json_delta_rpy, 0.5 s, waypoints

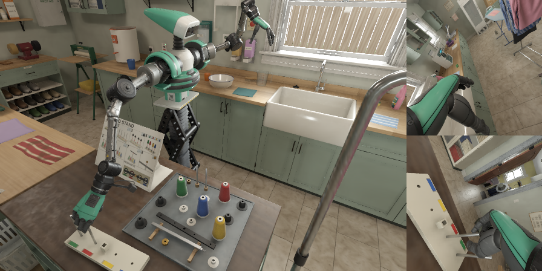R 113 -889 126, -36 -18 -92, 30 -95 7, 10, tips 15 29 124, 15 64 125, 6 43 76, -10 40 66, -22 39 59. L 424 232 600, 0 0 -100, -100 0 0, 96, tips 15 12 123, 21 -106 124, 4 -106 125, -13 -107 122, -28 -104 102. Base. Camera 690 -1168 826, -35 77 -53, 91 42 1

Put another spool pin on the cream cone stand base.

{"right": {"position": {"x": 9.2, "y": 16.3, "z": 66.2}, "rotation": {"roll": 0.3, "pitch": 0.2, "yaw": 1.2}, "grip": 0.11, "thumb": {"thumb_x": 0.0, "thumb_y": 0.2, "thumb_z": 0.0}, "index": {"index_x": -0.2, "index_y": -0.1, "index_z": 0.0}, "middle": {"middle_x": 0.1, "middle_y": 2.0, "middle_z": 1.3}, "ring": {"ring_x": 0.0, "ring_y": 0.0, "ring_z": -0.4}, "little": {"little_x": 0.4, "little_y": -0.4, "little_z": -0.8}}, "left": {"position": {"x": 0.3, "y": -2.3, "z": 0.4}, "rotation": {"roll": 0.1, "pitch": 0.0, "yaw": 0.0}}, "base": {"forward": -0.1, "left": 0.0, "turn_left": 0.0}}
